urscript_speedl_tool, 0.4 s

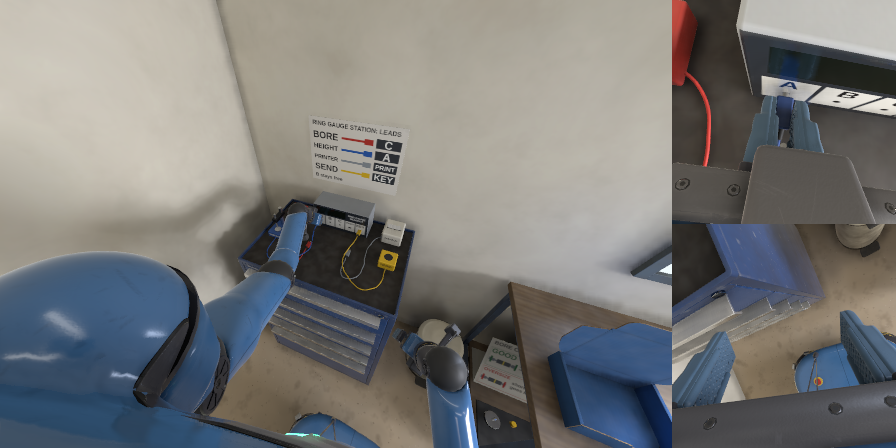R 219 698 231, 4 88 46, 77 27 -57, 94. L -84 712 787, 26 74 62, 92 0 -38, 15. Base. Camera 768, 0 68 73, 100 0 0

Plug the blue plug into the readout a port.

speedl(in_tool([0.000, 0.000, 0.000, 0.00, 0.00, 0.00]), a=5) # right
rq_move(0) # right
speedl(in_tool([0.008, 0.000, 0.007, 0.00, 0.00, 0.00]), a=5) # left
rq_move(255) # left
set_base([0.000, 0.000, 0.000])
